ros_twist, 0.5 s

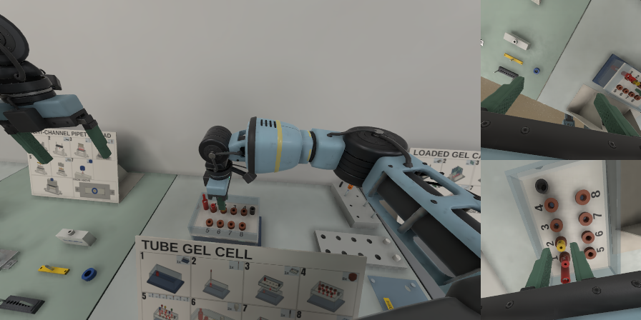R 484 -16 1000, 1 -1 -100, -96 28 -1, 30. L 505 299 1201, 0 0 -100, 0 -100 0, 110. Base. Camera 156 -14 1405, 79 -13 -60, -17 -99 0

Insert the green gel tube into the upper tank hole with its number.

right_twist: {linear: {x: -0.028, y: -0.225, z: 0.026}, angular: {x: 0.00, y: 0.00, z: 0.00}}
right_gripper: {position: 0.030}
left_twist: {linear: {x: 0.000, y: 0.000, z: 0.000}, angular: {x: 0.00, y: 0.00, z: 0.00}}
left_gripper: {position: 0.110}
cmd_vel: {linear: {x: 0.000, y: 0.000}, angular: {z: 0.000}}
